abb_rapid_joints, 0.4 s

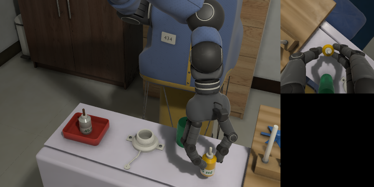R joints 134 2 -115 96 -51 22 -114, 755 245 1004, 29 20 -94, 57 -82 0, 27, tips 0 -25 177, 15 25 178, -15 24 178. Torso joints 470. Camera 1391 300 1671, -75 -29 -60, -36 93 0
MoveAbsJ [133.6,1.7,-114.8,96.1,-51.0,22.5,-113.9], vmax, fine, tool0;
g_MoveTo 27.2;
Set_thumb [0.0,-25.0,176.6];
Set_index [15.2,25.3,178.2];
Set_middle [-15.2,24.2,178.3];
Set_torso [469.6];

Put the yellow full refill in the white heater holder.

MoveAbsJ [136.9,7.7,-113.9,102.4,-53.9,23.2,-111.1], vmax, fine, tool0;
g_MoveTo 12.6;
Set_thumb [0.0,-12.6,172.7];
Set_index [15.2,15.3,175.2];
Set_middle [-15.2,14.3,175.4];
